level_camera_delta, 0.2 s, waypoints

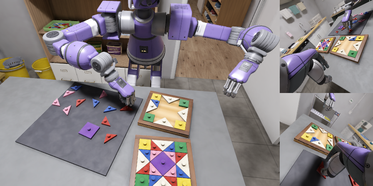R -57 584 577, 0 100 0, 86 0 -50, 13, tips 15 27 125, 15 67 125, 6 44 74, -10 40 66. L 383 487 554, 0 100 0, 73 0 68, 25, tips 15 -27 124, 21 -67 125, 4 -67 125, -12 -67 122. Base. Camera 638, 0 67 74, 100 -1 0

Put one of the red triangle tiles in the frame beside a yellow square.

R496506499500500500501t500499500i500500500m500500500r500500500 L500500500500500500499t500500500i500500499m500501500r500500500 B500500500
